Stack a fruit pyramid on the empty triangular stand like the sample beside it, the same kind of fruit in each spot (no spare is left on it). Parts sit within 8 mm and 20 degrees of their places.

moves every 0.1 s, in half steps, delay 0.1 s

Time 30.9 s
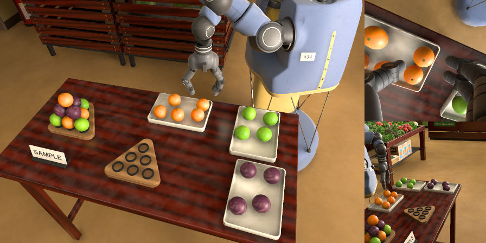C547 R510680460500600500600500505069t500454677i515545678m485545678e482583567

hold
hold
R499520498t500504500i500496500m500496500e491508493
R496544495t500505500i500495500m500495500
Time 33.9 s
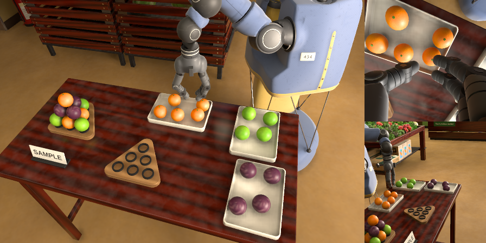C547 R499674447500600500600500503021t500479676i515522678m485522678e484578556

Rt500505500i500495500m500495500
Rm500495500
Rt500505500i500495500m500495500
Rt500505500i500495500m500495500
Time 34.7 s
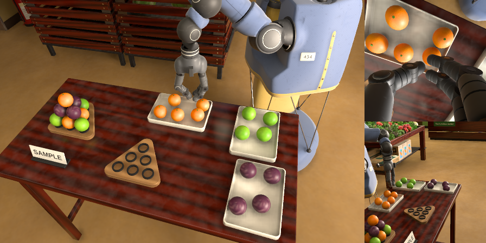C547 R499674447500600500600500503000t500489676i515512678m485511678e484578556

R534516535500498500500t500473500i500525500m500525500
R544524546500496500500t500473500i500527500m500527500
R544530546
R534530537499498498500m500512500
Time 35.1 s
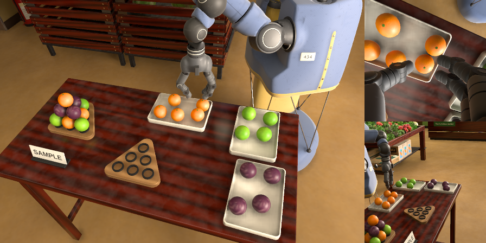C547 R505678453499600500600501504047t500464677i515534678m485533678e482580561

R521524524
R510510511
hold
hold
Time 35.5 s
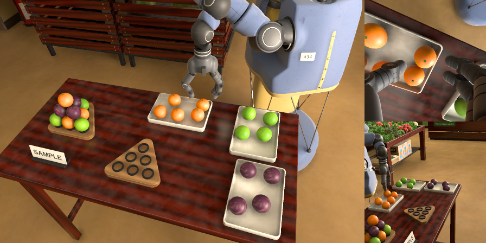C547 R509684459500600500600500505068t500454677i515544678m485545678e480584565

hold
R500516500t500505500i500495500m500495500
R498536501
R499546503t500505500i500495500m500495500
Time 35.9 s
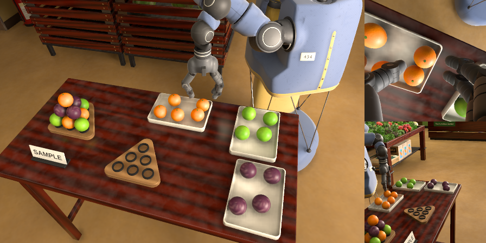C547 R509685459500600500600500505067t500455677i515544678m485544678e479585564

R499542503t500505500i500495500m500495500
R503532501t500505500i500495500m500495500
R503524501t500505500i500495500m500495500
R503512501t500505500i500495500m500494500
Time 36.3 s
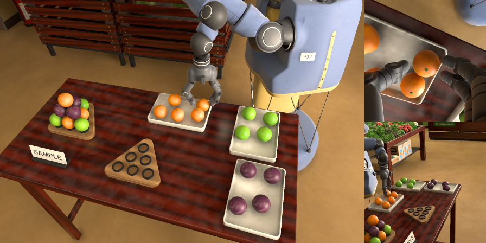C547 R509694459500600500600500505054t500461677i515538678m485538678e475590562

Rt500505500i500495500m500494500
Rt500501500i500499500m500494500
Rt500503499i500498499m500498499
Rt500506498i500496499m500497499
Rt500509497i500494498m500495498
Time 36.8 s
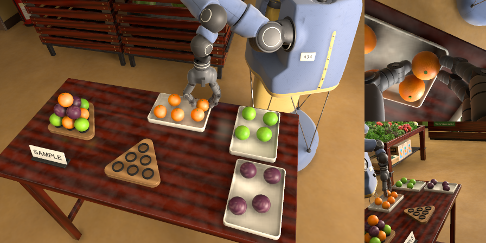C547 R509696459500600500600500505048t500464677i515534678m485533679e474591562

Ri500495499
R501494502t500508498i500494499m500494498
R501488502
R503472501m500494499
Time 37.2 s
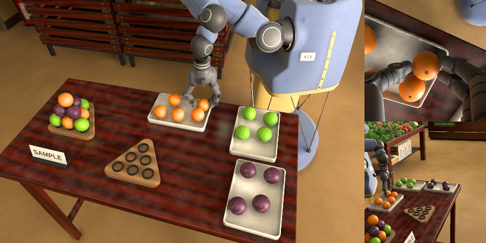C547 R509696459500600500600500505045t500466676i515534678m485534678e474591562

R499452498
R492430490
R482416479e536454500
R466422459
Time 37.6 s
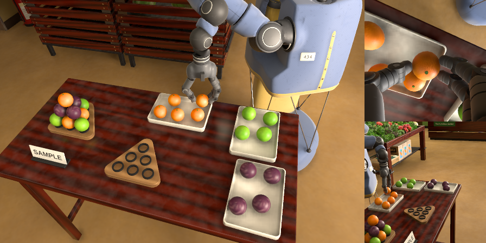C547 R508687458500600500600500505045t500466676i515533678m485533678e478587563

R451438441
R440464426e532456442
R433480420e540448433
R435488419499500503500e526464425
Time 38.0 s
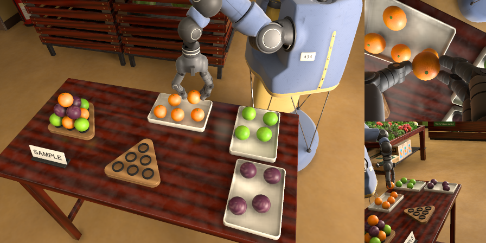C547 R498674446501600500600499505045t500466676i515533678m485533678e485576555

R433490420
R431494421
R431494421
R433492420
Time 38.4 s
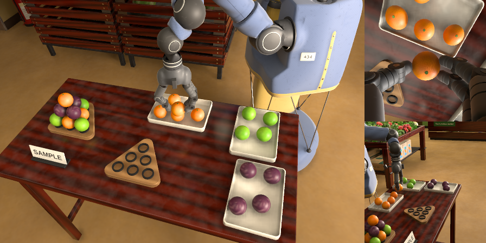C547 R484672428501600501600499505045t500466676i515533678m485533678e490570539

R433492420
R433492420e501514408
R433492420e500518404
R434496422
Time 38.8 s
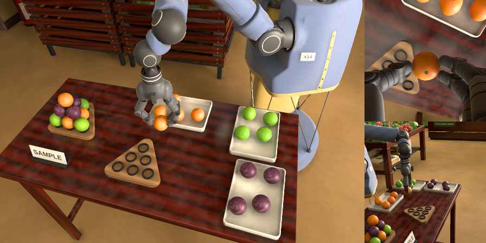C547 R469671410501600501600499505045t500466676i515533678m485533678e491571520

R438498429
R450506444
R467512461
R482508481
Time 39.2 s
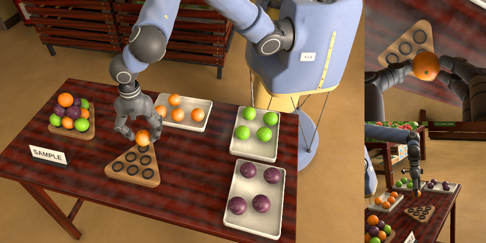C547 R456672395501600501600499505045t500466676i515533678m485533678e494573501

R495500498499500503500
hold
R503496503
R503502501
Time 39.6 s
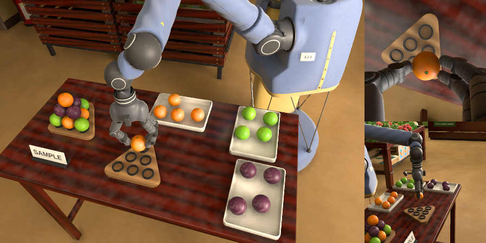C547 R454673392500600500600500505045t500466676i515533678m485533678e494574498

R507520502
R510538505
R510550505
R508552504
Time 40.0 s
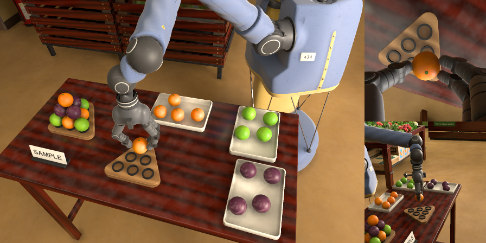C547 R455678392500600500600500505045t500466676i515533678m485533678e492576499

R506546504
R503536503
R503526503
R503518501
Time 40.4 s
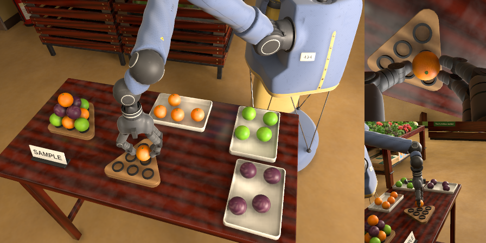C547 R456688392500600500600500505045t500466676i515533678m485533678e487581500

R501506502
hold
hold
hold
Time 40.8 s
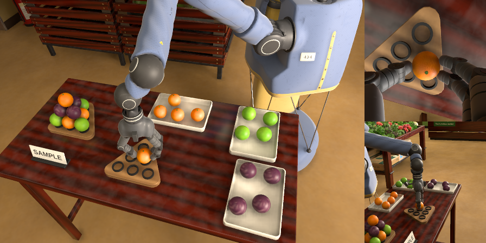C547 R455691392500600500600500505045t500466676i515533678m485533678e485583500

R503498501t500505499i500496499m500495499
Rt500502500i500499500m500498500
Rt500499500i500501500m500501500
R501492504t500498500i500502500m500502500
R503476508t500497500i500504500m500504500
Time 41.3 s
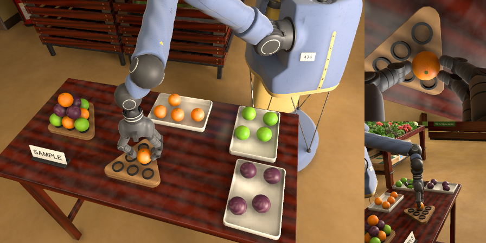C547 R456692392500600500600500506047t500465676i515534678m485534678e485583500

R505458515t500496500i500505500m500505500
R513448538t500491500i500509500m500510500
R522450562i500508500m500508500
R528462584500504500500t500494500
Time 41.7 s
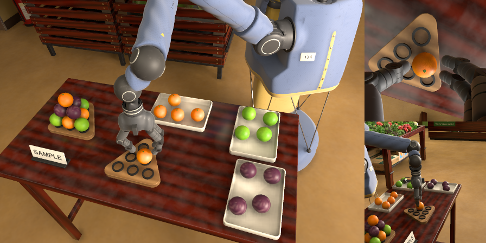C547 R457685396500600500600500505057t500460676i515539678m485539678e487579504

R529478594500508500500t500497500
R531492599502510499500
R534498600502512499500
R534498600502516499500
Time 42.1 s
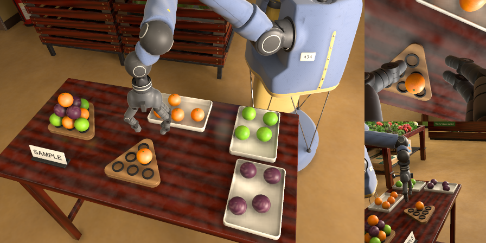C547 R462680415499600499600501501068t500454676i515545678m485544678e484577525

R534496600501518497500e492508590
R532498601501518497500
R532498601502520499500
R532498601504520499500
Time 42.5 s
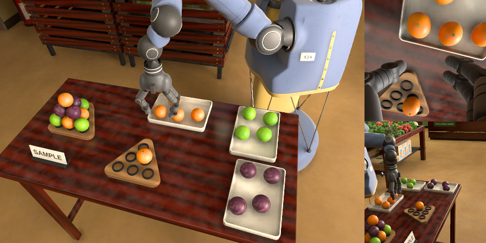C547 R469680436500600499599500489068t500454676i515545678m485545678e482579547

R533498599504518499500
R532500597502514499500
R529502592502512499500
R522510573502510499500
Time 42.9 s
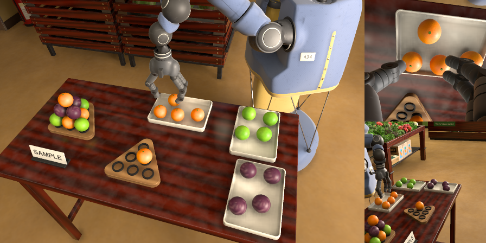C547 R476681457499600499597500476068t500454676i515545678m485545678e483582567

R518514549502508499500
R511510524
R505502509
hold
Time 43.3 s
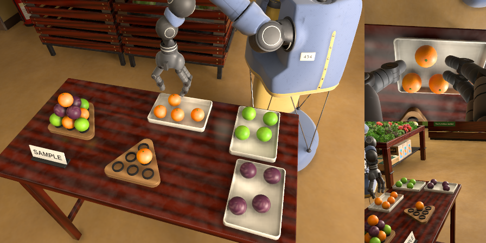C547 R479683468499600499596500471068t500454676i515545678m485545678e484585578

hold
R502518499t500504500i500496500m500496500
R502538499t500505500i500495500m500495500
R502548499m500495500
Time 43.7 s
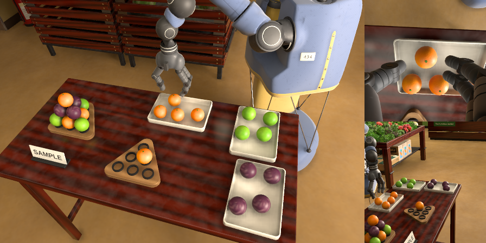C547 R479685468500600500596500471067t500454676i515544678m485544678e483585578

R503544501t500505500i500495500m500495500
R503536501500500500500t500505500i500495500m500495500
R503526501i500495500m500495500
R503512501t500505500i500495500m500495500
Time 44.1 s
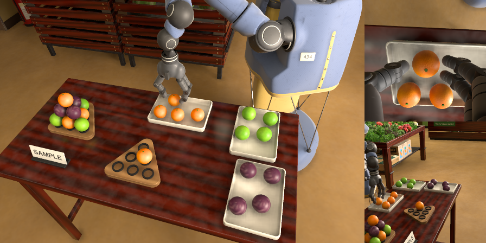C547 R479695468500600500596500471055t500461676i515538678m485538678e479590576

Rt500505500i500495500m500494500
Rt500499500i500495500m500499500
Rt500502499i500498499m500498499
Rt500505499i500497499m500496499
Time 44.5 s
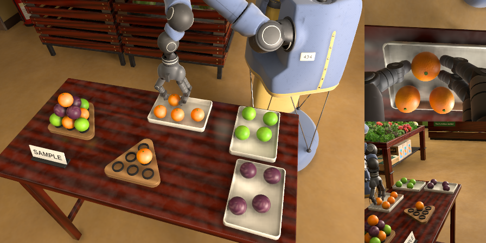C547 R479697468500600500596500471049t500463677i515534678m485535679e478591576

Rt500510498i500496499m500494499
Rt500509498
Ri500494499m500494499
Rm500493499
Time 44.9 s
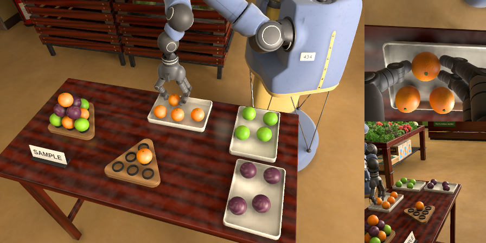C547 R479697468500600500596500471047t500465676i515534678m485534678e478591576

hold
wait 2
R500490500
R499472498
R500452494
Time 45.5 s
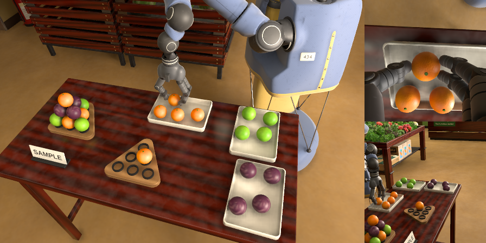C547 R479696468500600500596500471046t500465676i515534678m485533678e478591576

R494432479e521466482
R485422459
R474434433500504500500
R466456412500506500500
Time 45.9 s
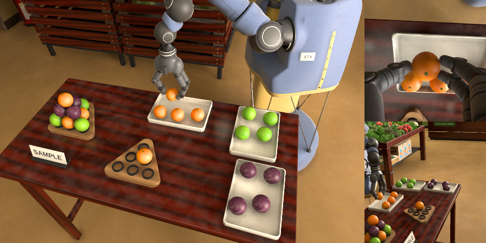C547 R477683463500600500596500471046t500465676i515534678m485533678e483584573

R461476403500508500500
R460484400500512500500
R460488400498514501500
R460490400498516501500
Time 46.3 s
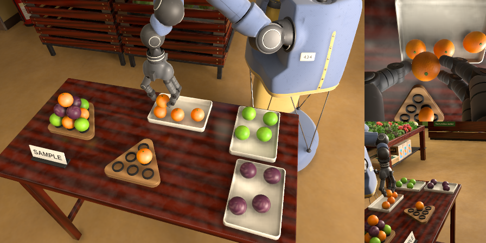C547 R469677443501600501594500465046t500465676i515534678m485533678e482579552

R461490402499516503500
R461488402499518503500e507498394
R463488403496518501500e509500395
R462488405496516501500
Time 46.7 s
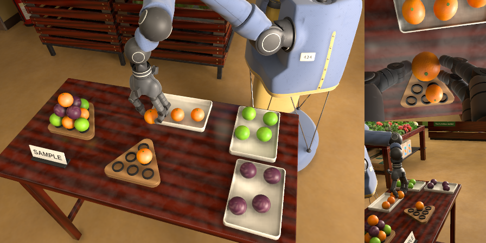C547 R460675421501600501589500454046t500465676i515534678m485533678e483578529

R461490408499516503500
R461490410499514503500
R464490411496512501500
R465492415496510501500
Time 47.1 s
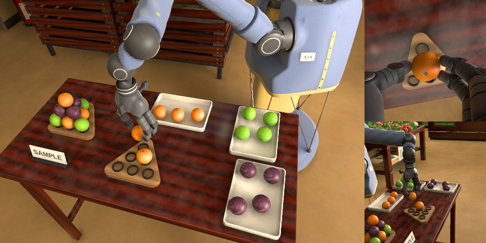C547 R452674401501600501583500444046t500465676i515534678m485533678e487578506

R469498426498508501500e527518403
R477506440499506503500e530512419
R485508465e520508448
R493500487e507506478
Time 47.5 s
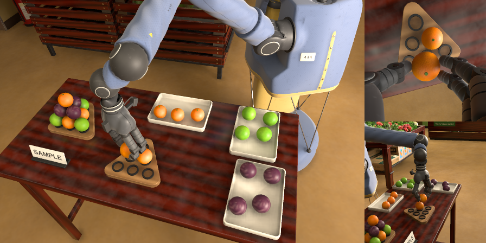C547 R446674384501600501579500439046t500465676i515534678m485533678e494580487

hold
R501496504498502501500
hold
hold
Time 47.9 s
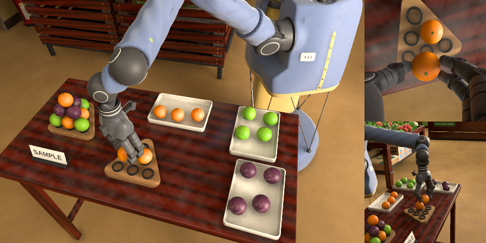C547 R445675382500600500579500439046t500465676i515534678m485533678e495580485

R503516501
R503538501498502501500
R503552501
R503550503500502500500
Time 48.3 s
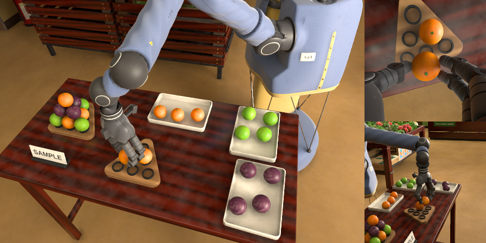C547 R445679382500600500578500438046t500465676i515534678m485533678e493582486

R504542505
R506534504
R504524505
R503514503
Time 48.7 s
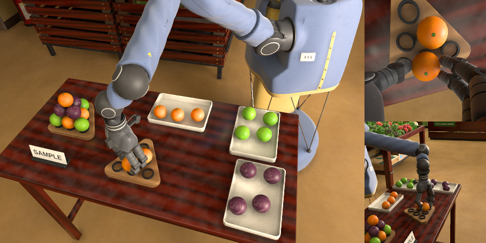C547 R445690382500600500578500437046t500465676i515534678m485533678e488586487

R503506501
hold
hold
hold
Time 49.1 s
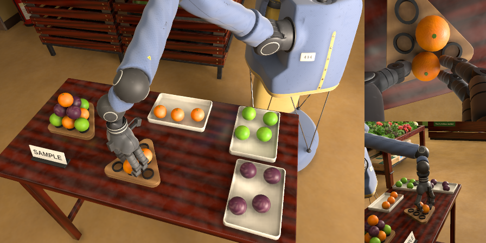C547 R445692382500600500578500437046t500465676i515534678m485533678e487588487

hold
hold
R501494504
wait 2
R503496503
hold
Rt500505499i500496499m500495499
R501498502t500502500i500498500m500498500
Rt500499500i500501500m500501500
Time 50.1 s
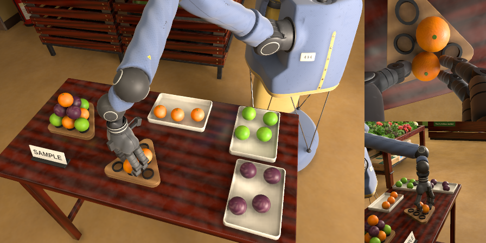C547 R445692383500600500578500437046t500465676i515534678m485533678e486588488

Rt500498500i500502500m500502500
R503492503t500497500i500504500m500503500
R508472506t500496500i500504500m500504500
R519452510t500491500i500509500m500510500
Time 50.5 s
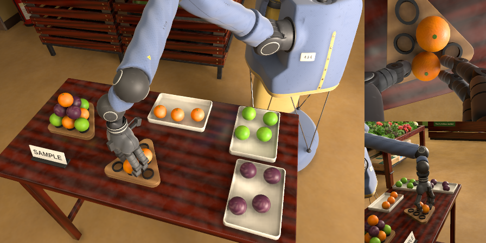C547 R445692383500600500578500437051t500462676i515536678m485536679e486588487

R545444520
R575448531500498500500
R595464540500496500500
R605482543500492500500
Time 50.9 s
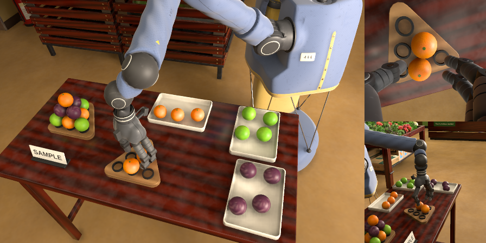C547 R454683386499600500578500438067t500454676i515544678m485544679e489582494

R607494544501488497500
R610498546501484497500e494490543
R610498546501482497500e497490539
R610496546501480497500
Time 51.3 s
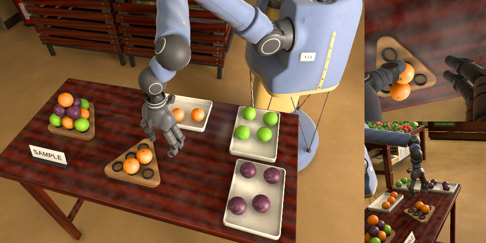C547 R476681395499600499583500444069t500454676i515544678m485545679e487578507

R610496546501476497500
R610496546501474497500m500500499
R610496546501472497500
R610496546501472497500
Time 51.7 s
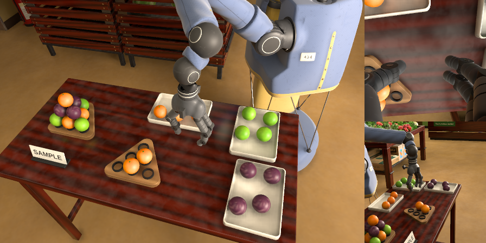C547 R499681405499600499591501459069t500454676i515544678m485545679e487575515

R612496545501470497500
R612498545501470497500
R610498546501472497500e510490509
R610498546501472497500
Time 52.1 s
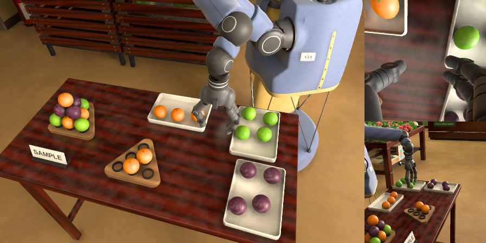C547 R522681414499600499598501479069t500454676i515544678m485545678e489573519

R610496546501472497500
R612496547501474497500e481520483
R612496547501478497500e479524476
R609498544501480496500e497506480
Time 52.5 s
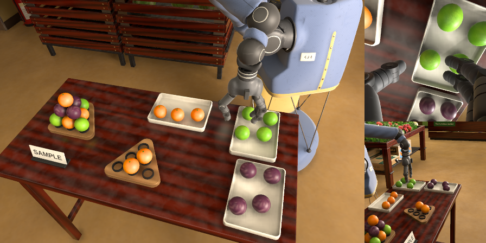C547 R544680424498600500600502498069t500454676i515544678m485545678e491571519

R609498544501482497500e510494480
R605502543501484497500e494514460
R583512536501490497500e488522455
R557516524502494495500
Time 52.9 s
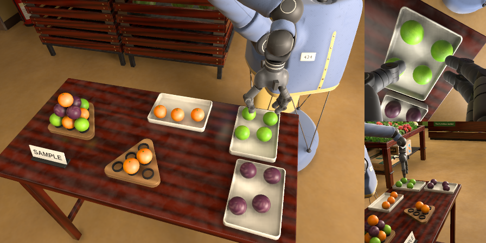C547 R567681433498600499599502511069t500454676i515545678m485545678e493571513

R533510514
hold
R503498503
hold
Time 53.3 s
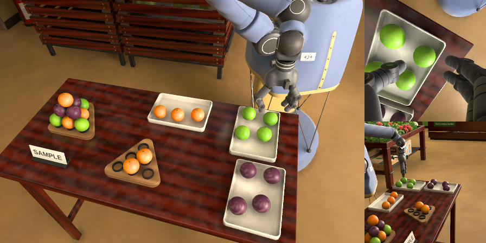C547 R574683436500600500599500514069t500454676i515545678m485545678e493572509

R503498501500500500500
hold
R501506502t500505500i500495500m500495500
R497526503
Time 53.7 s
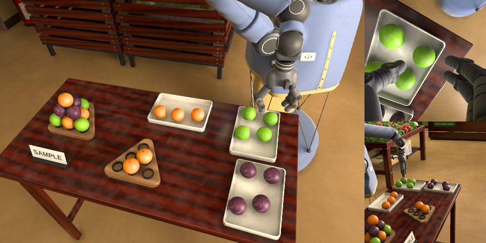C547 R574684436500600500599500514069t500454676i515545678m485545678e493572509

R495540504i500495500
R497544503t500505500i500495500m500495500
R499540503t500505500i500495500m500495500
R501530502i500495500
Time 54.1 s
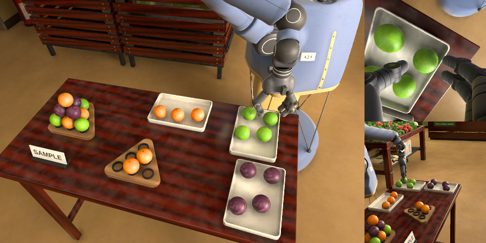C547 R573691436500600500599500514059t500459676i515539678m485540678e491575506

R501518504t500505500i500495500m500495500
Rt500505500i500495500m500495500
Ri500495500
R503498501t500499500i500499500m500495500
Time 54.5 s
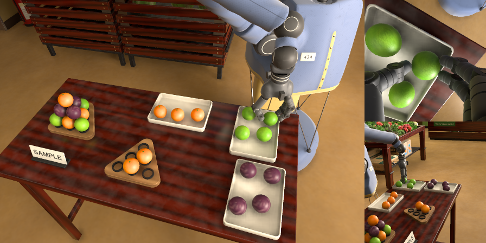C547 R573696437500600500599500514048t500464676i515534678m485535678e490576503

Rt500503499i500498499m500499500
Rt500506499i500496499m500497500
Rt500510498i500494499m500496499
Ri500494499
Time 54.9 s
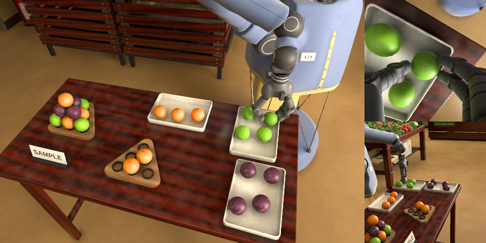C547 R573696436500600500599500514047t500464676i515533678m485533678e490576503

Ri500493498m500494498
R501498502i500492498
hold
Rt500508498i500493499m500495499
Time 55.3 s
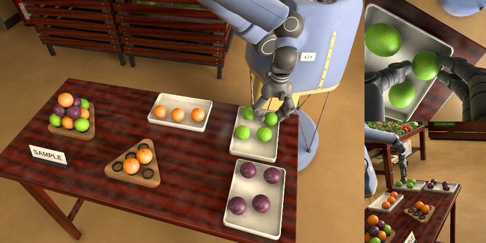C547 R573696436500600500599500514045t500466676i515533678m485533678e490576503

R503498501
hold
hold
R501496502
